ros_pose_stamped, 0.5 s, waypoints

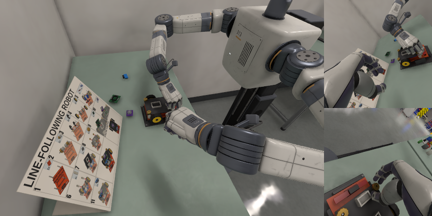R 438 47 86, 0 -1 -100, -50 87 -1, 24, tips 14 28 124, 24 66 125, 6 67 125, -10 40 66, -22 39 59. L 514 291 257, 13 -32 -94, -36 87 -34, 26, tips 15 -26 125, 24 -67 125, 7 -67 126, -10 -40 66, -21 -39 60. Base. Camera 646 549 657, -20 -65 -73, -97 25 4
right_pose: {position: {x: 0.4380, y: 0.0474, z: 0.0856}, orientation: {x: -0.258, y: 0.966, z: -0.004, w: 0.001}}
right_gripper: {position: 0.0238}
right_thumb: {thumb_x: 0.0140, thumb_y: 0.0278, thumb_z: 0.1245}
right_index: {index_x: 0.0239, index_y: 0.0665, index_z: 0.1251}
right_middle: {middle_x: 0.0062, middle_y: 0.0668, middle_z: 0.1249}
right_ring: {ring_x: -0.0102, ring_y: 0.0404, ring_z: 0.0661}
right_little: {little_x: -0.0215, little_y: 0.0390, little_z: 0.0594}
left_pose: {position: {x: 0.5143, y: 0.2911, z: 0.2567}, orientation: {x: -0.191, y: 0.966, z: -0.170, w: 0.034}}
left_gripper: {position: 0.0258}
left_thumb: {thumb_x: 0.0155, thumb_y: -0.0262, thumb_z: 0.1246}
left_index: {index_x: 0.0239, index_y: -0.0671, index_z: 0.1251}
left_middle: {middle_x: 0.0067, middle_y: -0.0669, middle_z: 0.1255}
left_ring: {ring_x: -0.0098, ring_y: -0.0404, ring_z: 0.0657}
left_little: {little_x: -0.0214, little_y: -0.0387, little_z: 0.0598}
base: {forward: 0.0000, left: 0.0000, turn_left: 0.000}

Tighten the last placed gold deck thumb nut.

right_pose: {position: {x: 0.4391, y: 0.0483, z: 0.0857}, orientation: {x: -0.761, y: 0.649, z: -0.004, w: 0.001}}
right_gripper: {position: 0.0262}
right_thumb: {thumb_x: 0.0148, thumb_y: 0.0263, thumb_z: 0.1244}
right_index: {index_x: 0.0241, index_y: 0.0659, index_z: 0.1252}
right_ring: {ring_x: -0.0103, ring_y: 0.0404, ring_z: 0.0662}
right_little: {little_x: -0.0208, little_y: 0.0395, little_z: 0.0589}
left_pose: {position: {x: 0.5146, y: 0.2909, z: 0.2565}, orientation: {x: -0.186, y: 0.967, z: -0.169, w: 0.034}}
left_gripper: {position: 0.0256}
left_thumb: {thumb_x: 0.0154, thumb_y: -0.0264, thumb_z: 0.1245}
left_index: {index_x: 0.0239, index_y: -0.0670, index_z: 0.1251}
left_middle: {middle_x: 0.0067, middle_y: -0.0667, middle_z: 0.1254}
left_ring: {ring_x: -0.0098, ring_y: -0.0404, ring_z: 0.0652}
left_little: {little_x: -0.0210, little_y: -0.0392, little_z: 0.0595}
base: {forward: 0.0000, left: 0.0003, turn_left: 0.001}
